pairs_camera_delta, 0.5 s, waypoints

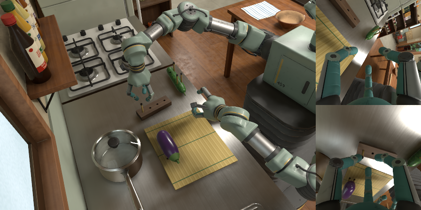R -64 -39 1070, 9 67 74, 93 -32 17, 36, tips 0 -26 146, 22 13 147, -22 13 147. L 175 -16 1012, -28 -27 92, -25 -91 -34, 58, tips 0 37 147, 32 -19 147, -32 -18 147. Base. Camera 1770, -9 -67 -73

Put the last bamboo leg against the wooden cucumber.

R: position x=-9 y=+14 z=-8 rotation rx=-0.3 ry=+0.1 rz=+0.4 grip=+1 thumb thumb_x=+0 thumb_y=+0 thumb_z=+0 index index_x=+0 index_y=+0 index_z=+0 middle middle_x=+0 middle_y=+0 middle_z=+0 | L: position x=+0 y=-1 z=+1 grip=-1 thumb thumb_x=+0 thumb_y=+0 thumb_z=-1 index index_x=+0 index_y=+0 index_z=+0 middle middle_x=+0 middle_y=+0 middle_z=+0 | base forward=+0 left=+0 turn_left=+0.0
